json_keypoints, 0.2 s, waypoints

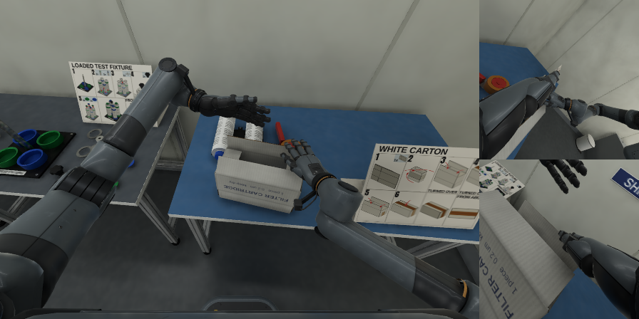R 510 -185 960, 39 6 -92, 90 16 39, 28, tips 58 103 74, 33 142 96, 6 153 102, -22 145 97. L 521 1 1154, -89 -44 -13, -45 88 17, 26, tips 58 -103 74, 33 -141 99, 6 -150 106, -22 -144 97. Base. Head 0 52. Camera 126 0 1517, 62 0 -78, 0 -100 0
{"right": {"points": [463.2, -191.9, 1070.0, 488.1, -188.6, 950.2, 531.7, -180.7, 969.2], "thumb": [58.4, 102.8, 74.1], "index": [33.3, 142.5, 96.4], "middle": [5.6, 152.6, 101.6], "ring": [-21.9, 144.5, 96.7]}, "left": {"points": [628.2, 53.2, 1170.0, 511.0, 20.9, 1158.0, 531.9, -19.4, 1150.4], "thumb": [58.3, -102.9, 73.9], "index": [33.1, -141.4, 98.6], "middle": [5.6, -149.7, 105.6], "ring": [-21.8, -143.8, 97.4]}, "base": [0.0, 0.0, 0.000], "head": [0.001, 0.902]}

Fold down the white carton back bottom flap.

{"right": {"points": [460.5, -192.0, 1056.5, 486.4, -188.7, 936.9, 529.9, -180.8, 956.3], "index": [32.9, 142.5, 96.3], "middle": [5.6, 152.8, 101.4], "ring": [-21.9, 143.8, 97.2]}, "left": {"points": [627.7, 53.0, 1170.2, 510.5, 20.7, 1158.1, 531.4, -19.5, 1150.5], "index": [33.3, -143.2, 95.5], "middle": [5.6, -152.5, 101.9], "ring": [-21.9, -143.6, 97.5]}, "head": [0.001, 0.904]}
